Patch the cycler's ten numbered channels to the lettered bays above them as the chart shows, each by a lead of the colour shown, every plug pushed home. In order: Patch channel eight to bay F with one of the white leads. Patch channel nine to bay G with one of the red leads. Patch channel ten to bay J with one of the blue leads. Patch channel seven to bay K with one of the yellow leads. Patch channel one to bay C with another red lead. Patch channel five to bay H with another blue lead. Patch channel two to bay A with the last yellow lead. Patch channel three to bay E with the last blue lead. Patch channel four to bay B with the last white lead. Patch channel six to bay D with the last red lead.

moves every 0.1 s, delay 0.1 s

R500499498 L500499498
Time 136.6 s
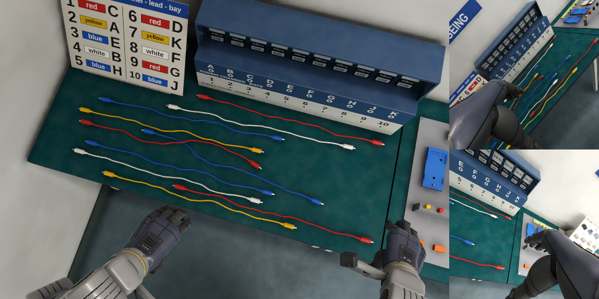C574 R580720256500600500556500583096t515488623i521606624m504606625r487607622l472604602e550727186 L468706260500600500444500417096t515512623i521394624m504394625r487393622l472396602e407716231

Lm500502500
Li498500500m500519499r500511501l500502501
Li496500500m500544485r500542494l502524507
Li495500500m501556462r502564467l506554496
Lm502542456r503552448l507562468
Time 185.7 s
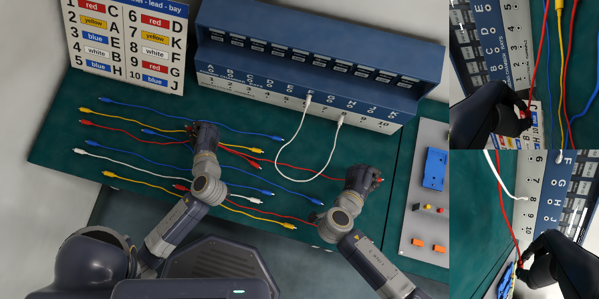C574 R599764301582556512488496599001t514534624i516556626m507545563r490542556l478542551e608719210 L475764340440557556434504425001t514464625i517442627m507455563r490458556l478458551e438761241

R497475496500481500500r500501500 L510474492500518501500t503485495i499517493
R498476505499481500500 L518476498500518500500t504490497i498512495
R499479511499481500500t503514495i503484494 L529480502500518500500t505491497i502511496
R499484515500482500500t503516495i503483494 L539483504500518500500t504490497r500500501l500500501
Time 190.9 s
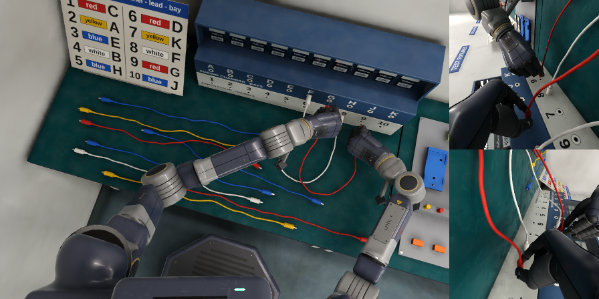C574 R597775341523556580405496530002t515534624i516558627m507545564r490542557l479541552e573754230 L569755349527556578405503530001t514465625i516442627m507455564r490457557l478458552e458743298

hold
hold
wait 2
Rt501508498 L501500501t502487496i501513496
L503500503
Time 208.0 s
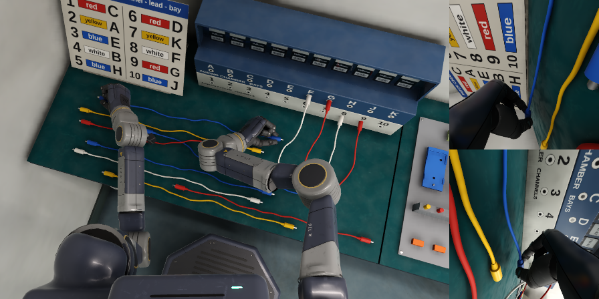C574 R534777339582556487517496598001t514535624i516558626m506544566r491540558l479540553e549710289 L406778374423556530466503406001t514465624i516442626m507456567r490459558l479460553e436762259

R490477461500482500500t501511497i501489496m500501498r499501499l500501499e521482501 L493476469500518500500t501489496i501511496r499499499
R493478464500482500500t501513497i501488496e520483500 L496477471500518500500t502487496i502513495m500499498r499499499
R498478471499482500500t502514496i502486495r499501499l500501499e519482499 L502477476500519500500t502486496i502514495
R502476479500482500500t503516495i503485495r500501499e522477498 L509476482500519500500t502484495i503515494r500499499
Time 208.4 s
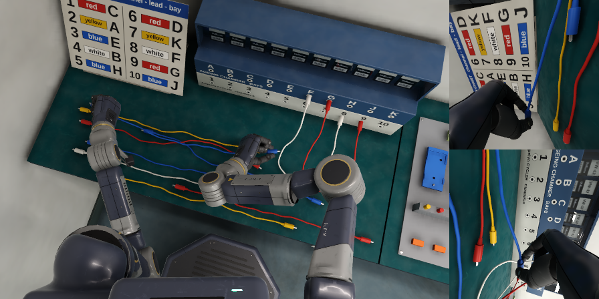C574 R529767325582556510491496600001t514535625i516558626m506545563r490541557l478541552e559702289 L404767362433556549443504418001t514465624i516442626m507456564r490458557l478459551e442762248

R507475486500482500500t503517494i503483493e524472496 L517474487500519500500t502483494i503516494
R512474492500482499500t502514495i502485494r500502499e530466493 L524473490500519500500r500499499
R518476497500483499500t502512496i502487495 L533476492500518500500
R523481501500485500500t501508498i501492498 L543482494499517500500
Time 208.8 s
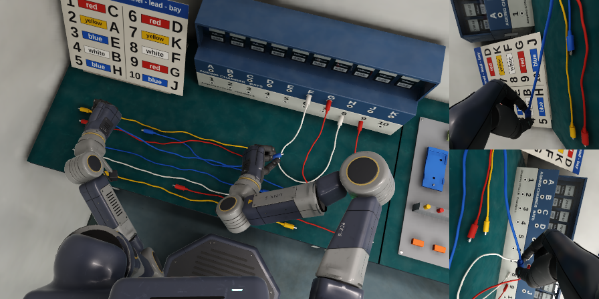C574 R532756319576556532463496593001t514535625i516558626m506545563r490542556l478542551e570690287 L411756357450556566422504438001t514464624i517442626m507455563r490457556l478459551e443762248

R526486503499487500500 L550487494499515500500t502486496i502514495
R527490503500488500500m500500501r500500501l500500501 L552491493500512500500t502488496i502513495m500500499
R526493503500489500500i501491497e531472472 L552494492500511500500t502489497i501511496
R526495503500490501500r500499501e529476469 L552495492499511500500t501492498i500508498
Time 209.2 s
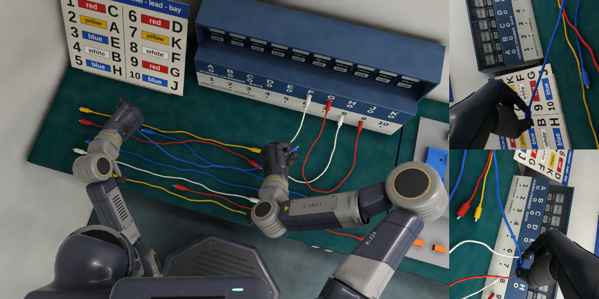C574 R542749321568555548445497583001t514535625i516558626m506545563r490543556l478542551e586676277 L432750354465556576410503456001t514465624i517442626m507455563r490457556l478459551e443762246

R526495503500491501500e533486463 L552496493500510500500m500500501
R526496503500492500500t502510497l501499500e534494460 L552498493500510499500i501508497r500500501
R526496504500492500500t501509497e531498458 L552498493500509499500l500500501
R527497504500492500500e528499456 L552498493500509500500
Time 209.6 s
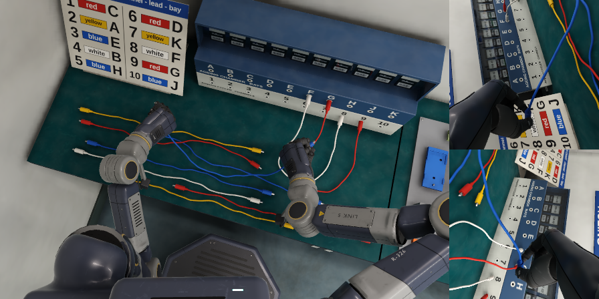C574 R553748322561556556434497575001t514535625i516558626m506545564r490542557l478542552e600669261 L456748351478556580404503471002t514465625i516442626m507455563r490457556l478459551e443762243

R527498504500492500500i502490497e523503456 L552499493500509500500
R526499504500492500500t502511497i502489496e520505457 L552499493500509500500
R525498505500493501500t502509498i502491497e517509458 L551499493500508500500
R525499504501493501500t502511497i502489496m500500499r500501499l500501499 L551500493500508499500
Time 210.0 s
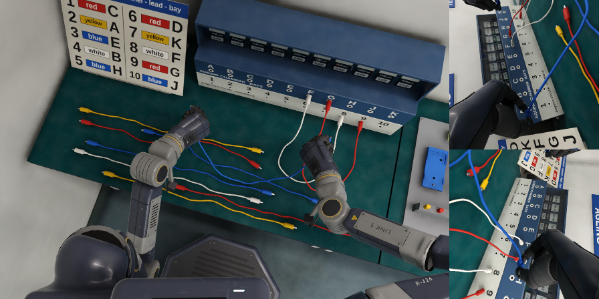C574 R565747324554556563425497566001t514535625i516558626m506545564r490542557l478541552e610670242 L480748348488556582401503484002t514465625i516442626m507455564r490457557l478459552e440762245

R525499504501493500500t501510497i501491497 L552501493500508499500
R526499504500493500500t501511496i501489496 L552500493500508500500
R525500505500493500500t501509497i500492497 L551500494500508500500t502491497i502509497m500501501
R525501505500493500500i501491497l500500501 L551500494501508499500t502489497i502511497m500501500
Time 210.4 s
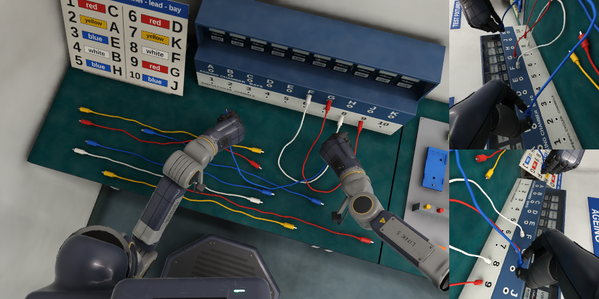C574 R576747326547556569419496558001t514535625i516558626m506545563r490543556l478542551e614674226 L503748344498556583400503495002t514465625i516442626m507455564r490457557l478459552e437762256

R525501504500493500500i502492498m500500501r500500501 L551500493501508499500t502487496i502512496r500500499l500500499
R526501504500493500500t502510497i502490497 L551500493500508500500t502486495i502514495m500500499
R526502504500493500500t502512497i502488496m500499500r499500500l501500500 L552500493500508499500t502485495i502515495
R525503505500493500500t502513496i501487495m500500499 L552501494500508499500t502483494i503517494e515486536
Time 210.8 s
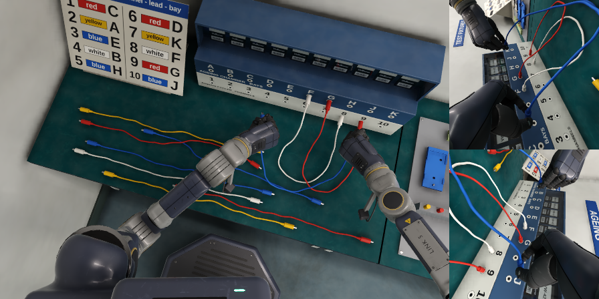C574 R588747329539556573413497549001t514535624i516558626m507545564r490543557l478542552e616684214 L527748341507556583400503507001t515465624i516442626m507456564r490457557l478459551e440760272

R524504505500493500500t502511497i501488496r500500499 L551501494500508500500
R524505505500493500500t502508498i501492498e496533495 L550500495500509500500
R524508505500494500500 L550500495500508499500
R525511504500494500500i501492497m500500501l500499500 L550500495500508499500
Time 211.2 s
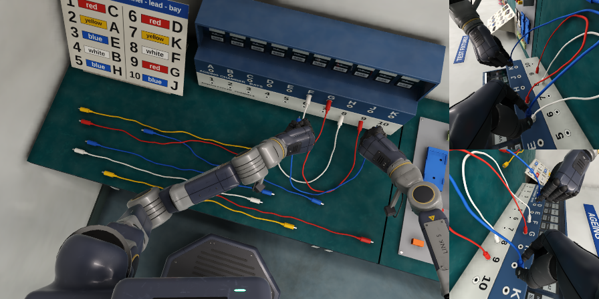C574 R599749331531556577408497539001t514535625i516558626m507545563r490543556l478542551e615698209 L550749338517556581402502519000t514464624i517442626m507455563r490457556l478459551e449753287

R522516505500494500500r500500501 L546501496500507499500
R518522505500495500500 L539501498500506499500
R511530505500497500500 L527501501500505499500
R505537505 L514501503
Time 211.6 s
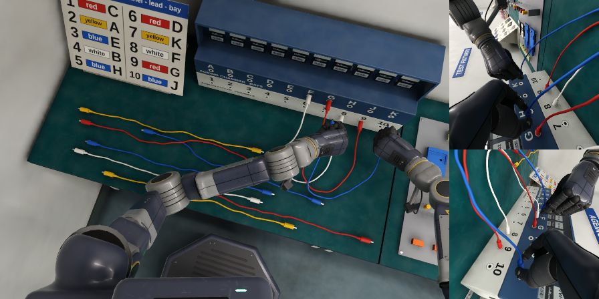C574 R609757333524556579405496531002t515535625i516558626m507545564r490543557l478541552e612709212 L571750336525556579404503528000t514464624i517442626m507455563r490457556l478459551e462745294

R500537505 L505501505
R499530505 L502501506t503488496i500512495m500499499r500499499
R501519504t500509498 L501500505t503492498i500508497
Rt500509497 Lm500500501r499500500l501500500
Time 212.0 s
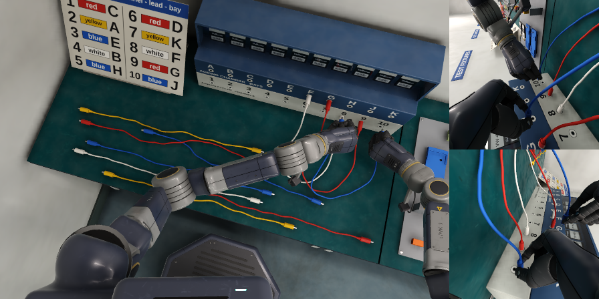C574 R611773336523556580405496530002t515535625i516558626m507545564r490543557l478541552e608719218 L576750338527556578405503530001t514464624i517442626m507455563r490457556l478459551e465742296

R499500499 Li501508498r500501501
R498499499 Ll501500501
hold
hold
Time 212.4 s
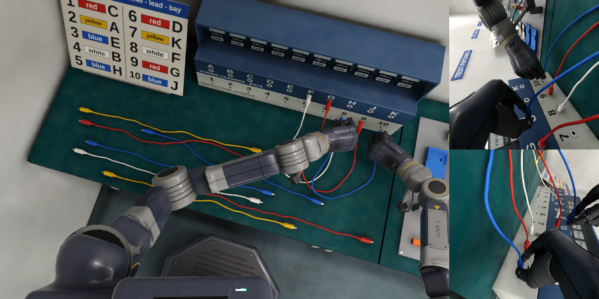C574 R612775336524556580405496531001t514535624i516558626m507545564r490543557l478541552e608720219 L577750339527556578405503530001t516465625i516441626m507455564r490458557l478459551e465742296

hold
R498499500 L497500500
R497498499
R497498499
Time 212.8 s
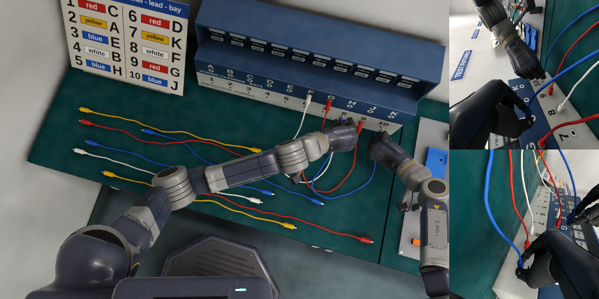C574 R611775336524556579405496531001t514535624i516558626m507545564r490543557l478541552e608720219 L576751339527556578405503530001t516465625i516441626m507455564r490458557l478459552e465742296

L498499499t500492497
hold
hold
Re496509501
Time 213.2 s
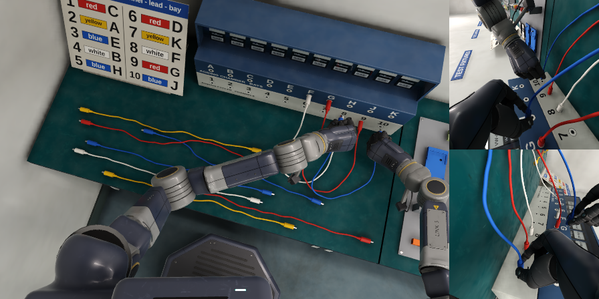C574 R611775336524556579405497531001t514535624i516558626m507545564r490543557l478541552e608720219 L576751339527556578405503530001t515465624i516441626m507455564r490458557l478459552e464742296

Re491518500
Re488522500
Re486523501
Re485523503
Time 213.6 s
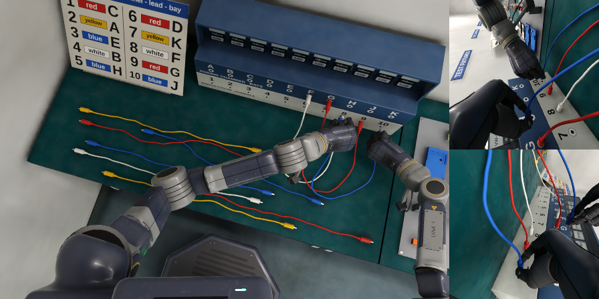C574 R611775336523556580405496530001t514535624i516558626m507545564r490543557l478541552e605727218 L576751339527556578405503530001t515465624i516441626m507455564r490458557l478459552e465742296

Re483522504
Re483521506
Re482521508
Re482519509
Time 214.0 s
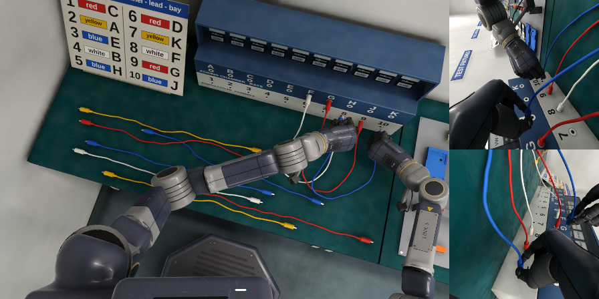C574 R611775336523556580405496530001t514535624i516558626m507545564r490543557l478541552e597736219 L576750339527556578405503530001t515465624i516441626m507455564r490458557l478459552e465742296

Re482517510
Re481516512
Re481515513
Re482513513
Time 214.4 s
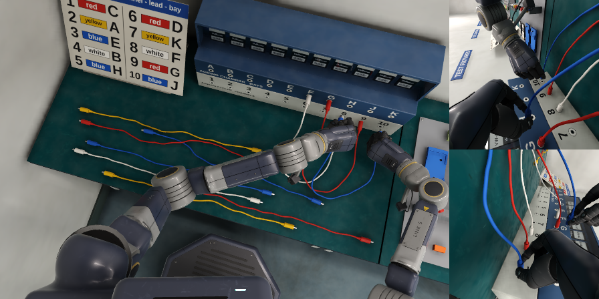C574 R611775336523556580405496530001t514535624i516558626m507545564r490543557l478541552e589744223 L576751339527556578405503530001t515465624i516441626m507455564r490458557l478459552e465742296

Re483511514
Re483509515
Re484508515
Re484506516
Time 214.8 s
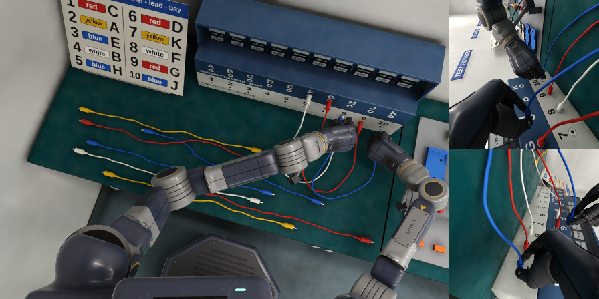C574 R611775336523556580405496530001t514535624i516558626m507545564r490543557l478541552e581750228 L576751339527556578405503530001t515465624i516441626m507455564r490458557l478459552e465742296

Re485505516
Re486504516 Lt500492498i502509497
Re486503516
Re490501513
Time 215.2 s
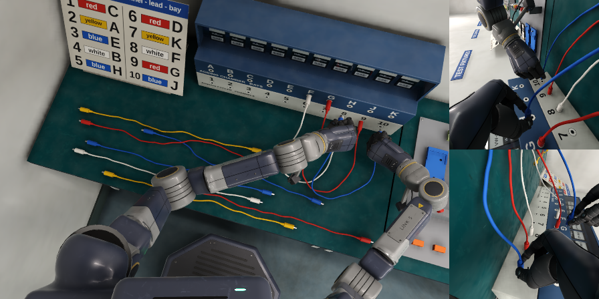C574 R611775336523556580405496530001t514535624i516558626m507545564r490543557l478541552e574753235 L576751339527556578405503530001t515465624i516442626m507455564r490458557l478459552e465742296

hold
hold
hold
R500500501t502510497i502490497
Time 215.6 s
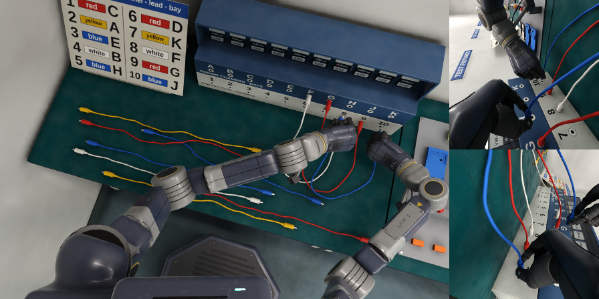C574 R611775336523556579405496530001t514535624i516558626m507545564r490543557l478541552e571753238 L576751339527556578405503530002t514465624i517442626m507455564r490458557l478459552e465742296

R501500503t502512497i502489497r500500499
R501500503m500500499l500501500
R500499503
R499498503i501488496
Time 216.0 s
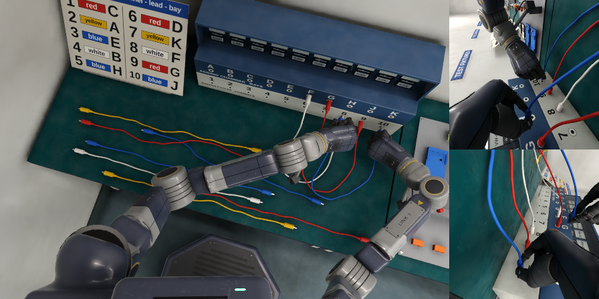C574 R612775337523556579405496531001t514535625i516558626m507545563r490543557l478542551e572752238 L576751339527556578405503530002t514465624i517442626m507455564r490458557l478459552e465742296

R499498502500501500500
R499499502500502500500
Rt501513496i502487495l501500499
R500498502500502499500t502515495i503485494
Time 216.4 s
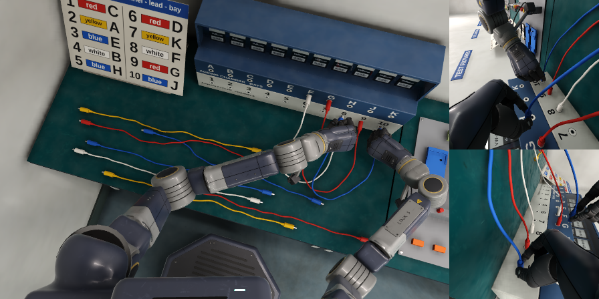C574 R612775338524556579405496532001t514535625i516558626m507545563r490543557l478542551e572752239 L576751339527556578405503530002t514465624i517442626m507455564r490458557l478459552e465742296

R500498503t502517493i503483493
R500499502500501500500t502520493i503481493
Rt502522491i503479491 Lt502491498
Rt503524490i505477490
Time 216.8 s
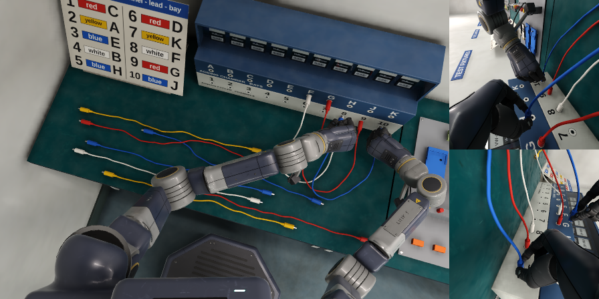C574 R612775339526557578406496533001t514536624i516558626m507545563r490543556l478542551e571752239 L576751339527556578405503530002t514465624i517442626m507455564r490458557l478459552e465742296

R500498501t503523491i503477490
Ri498477489
Rt507523491
hold
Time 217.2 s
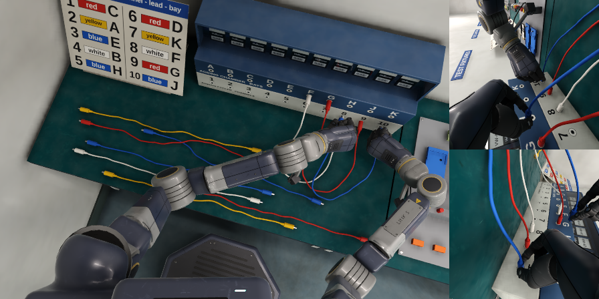C574 R612775339526557578406496534000t512536624i517557626m507545563r490543556l478542551e572752239 L576751339527556578405503530001t514465625i517442626m507455564r490458557l478459552e465742296

Rt507528488i504473487
R499499501t507529487i504471486
hold
hold
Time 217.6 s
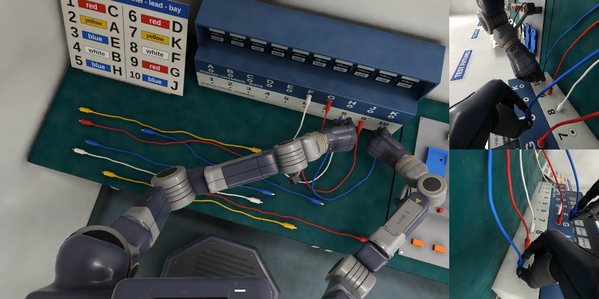C574 R612775339526557578406496534000t513536624i516557626m507545563r490543556l478542551e572752239 L576751339527556578405503530001t514465625i517442626m507455564r490458557l478459552e465742296

hold
hold
hold
Lt503491497
hold
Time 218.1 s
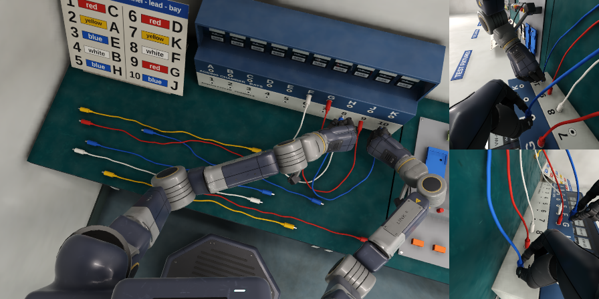C574 R612775339526557578406496533000t513536624i516557626m507545563r490543556l478542551e571752239 L576751339527556578405503530001t514465625i517442626m507455564r490458557l478459552e465742296

hold
hold
R500498502t507532485i506470484
R501498503t508533484i507469483
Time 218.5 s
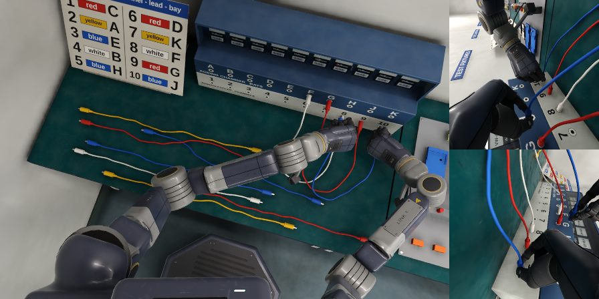C574 R612775339526557578406496533000t513536624i516557626m507545563r490543556l478542551e571752239 L576751339527556578405503530001t515465624i517442626m507455564r490458557l478459552e465742296

R501498504i507468483r499501499
R502498505
R503498506
R504498506
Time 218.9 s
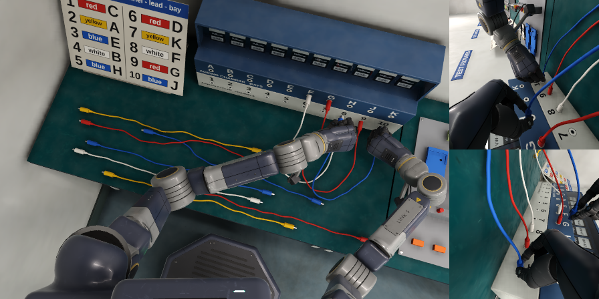C574 R612775340525557578406496533000t514536624i516557626m507545563r490543556l478542550e572752240 L576750339527556578405503530001t515465624i517442626m507455564r490458557l478459552e465742296

R504498507501501499500
R505498508
R505497508
hold
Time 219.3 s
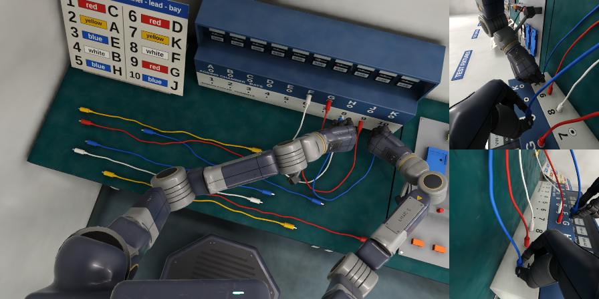C574 R612775341525557578406496533000t515536624i516557626m507545563r489543556l478542550e573751241 L576750339527556578405503530001t515465624i517442626m507455564r490458557l478459552e465742296

R503498503t504533484i507468482
R502498501
hold
R502498501
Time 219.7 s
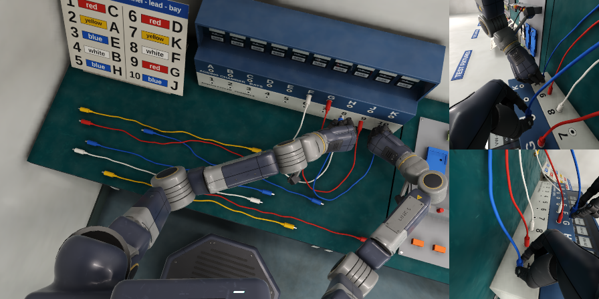C574 R612775341525557578406496533000t515536624i516557626m507545563r489543556l478542550e573751240 L576751339527556578405503530001t515465624i517442626m507455564r490458557l478459552e465742296

hold
hold
R501498501t502517494i503483493 Lt500491498
R500498500t500499500i500499500
R499498499t500498500i500501500
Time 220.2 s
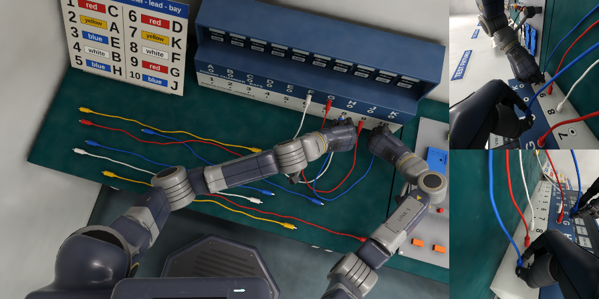C574 R612775341526556578406496533000t515536624i516557626m507545563r489543556l478542550e573751240 L576751339527556578405503530002t515465625i517442626m507455564r490458557l478459552e465742296

R499497497t500497500i500502500
R498494494t500497500i500503500
R496491490t500493500i499507499m500500502r500499502l500499501
R495482487t500494500i499507499m500501504r500498506l501498505
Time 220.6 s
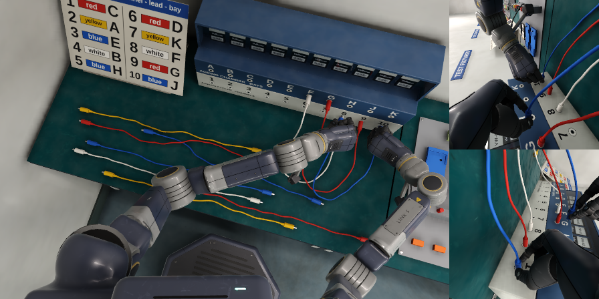C574 R612773339526556579406497534006t515532624i516560626m507545563r489543556l478542550e572752239 L576751339527556578405503530001t514465625i517442626m507455564r490458557l478459552e465742296

R495472486t500496500i499505500m500499504r500499504l500499504
R497463486m500498507r500498506l501498504 L500499499
R501457486500501500500m500499506r500499504l500499504 L501500500
R513460481500503500500m499501504r500499504 L507501500
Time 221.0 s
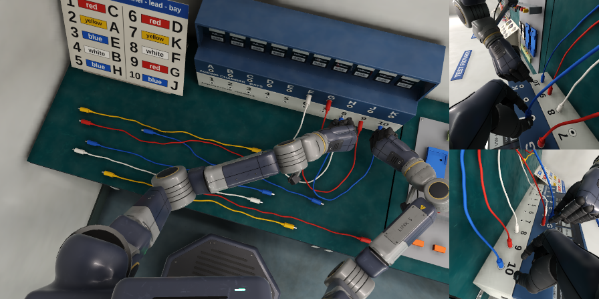C574 R611760333527556578406497534013t515527624i515567626m507543569r490541562l478540555e571753236 L576751339527556578405503530001t514465625i517442626m507455564r490458557l478459552e465742296

R525469474500505500500m499500502l500500503 L513502500
R533480471501507500500m500500502r500500502 L517502501
R535490472501508500500 L520503502
R531495476500509500500m500500502l501500501 L523504501
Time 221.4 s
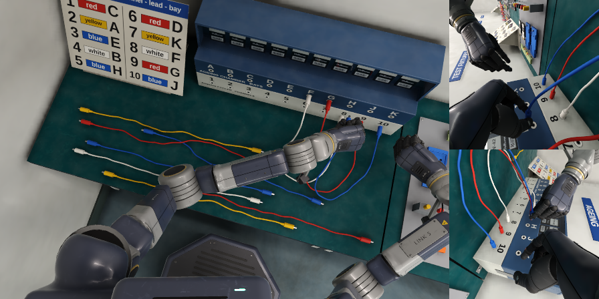C574 R622749322534555576410496542013t515527624i515567626m506544573r490541565l478539559e575752235 L583752339527556578405503530001t514465625i517442626m507455564r490458557l478459552e469740297

R524497482499509500500e502499499 L526504501t502490497
R515498488500507500500 L525504502t503489496i501510497
R507499494500505500500 L521504503t503487496i501512496m500500499r500499499l500500499
R503499497 L512502502t502486495i501514495
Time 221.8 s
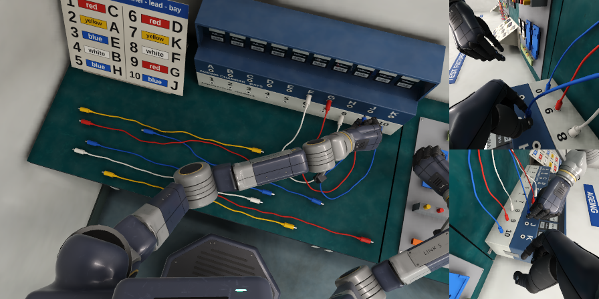C574 R632748315542556572415496552013t515527624i515567626m506544574r490541566l479539560e576751233 L594754340527556579405503530001t515464624i516442626m507455564r490458557l478459552e479734296

Lt502485495i502516494
Lt501487495i502514495
Lt501491497i501509497
Lt501492498i501508498
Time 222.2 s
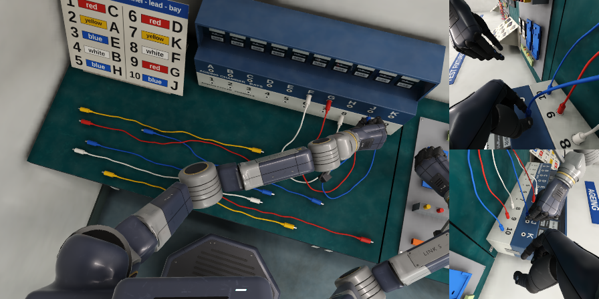C574 R633748314543556571416496554013t515527624i515567626m506544574r490541566l479539560e576752233 L597755341527556578405503530001t515464624i516442626m507455563r490457556l478459551e482731296

L499500500t502490497i502510497l500500501
L500500502t502489496i502511496
L501500504
L501500505t501488496l501500499
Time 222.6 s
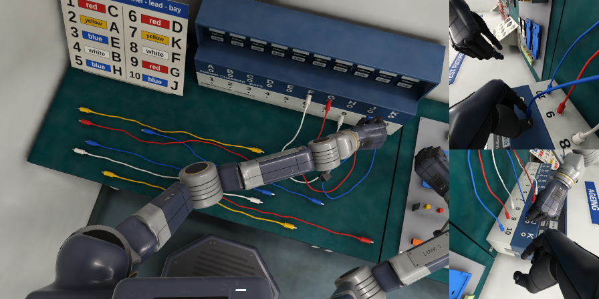C574 R633748314543556571416496554013t515527624i515567626m506544574r490541566l479539560e576752233 L597755341527556578405503530001t515465624i516442626m507455563r490457556l478459552e482731296

L500499504
L499499502499500500500
L499499502498500500500
L499498502498501501500
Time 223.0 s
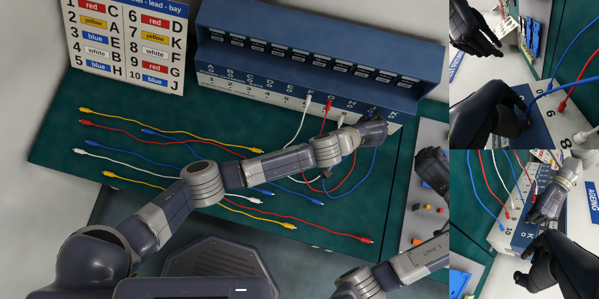C574 R633748314543556571416496554013t515527624i515567626m506544574r490541566l479539560e576752233 L598755343527557578405504530001t515464624i516442626m507455563r490457556l478459551e483730296

L499498503i502512496
L499498503499500500500t502485495i502515495
L498498503498500500500t502483494i503517494
L498499503t502481493i503519493
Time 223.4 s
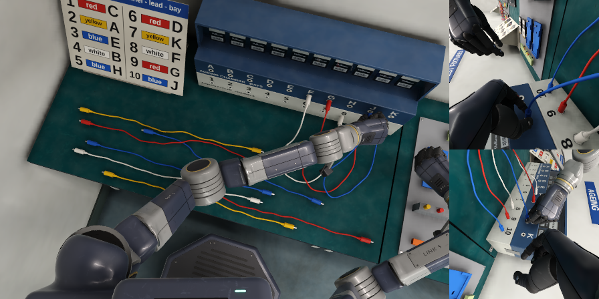C574 R633748314543556571416496554013t515527624i515567626m506544574r490541566l479539560e576752233 L598755344527559576405504531001t515464624i516442626m507455563r490457556l478459551e484728297

Lt502479492i504521491
Lt502477491i503523490
hold
hold
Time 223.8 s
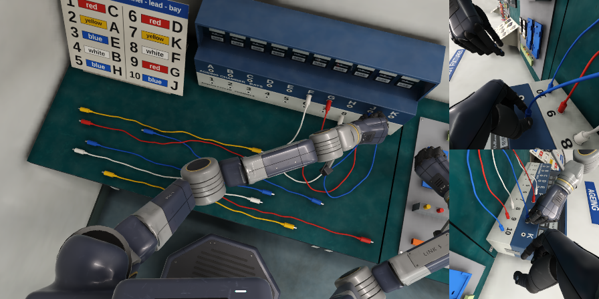C574 R633748314543556571416496554013t515527624i515567626m506544574r490541566l479539560e576752233 L598755344527560576405504532000t515464624i516443626m507455563r490457556l478459551e484728297

hold
L498499503
Lt504469486i505530485
L499499505t504468484i505532483
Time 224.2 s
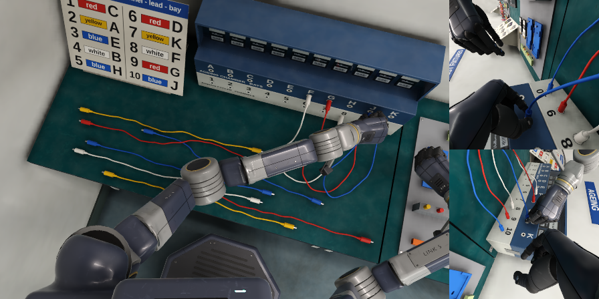C574 R633748314543556571416496554013t515527624i515567626m506544574r490541566l479539560e576752233 L598755344527560576405504532000t515464624i517443626m507455563r490457556l478459551e484728297

L499499506t504467484
L498498507
L498498509
L498499510501500500500
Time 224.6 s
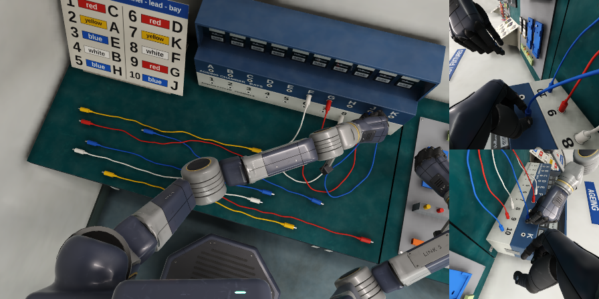C574 R633748314543556571416496554013t515527624i515567626m506544574r490541566l479539560e576752233 L598754344527560575405504532000t515463624i516443626m507455563r490457556l478459551e485727297

L498499510
L498499511
hold
L497500508t503468485i507533482
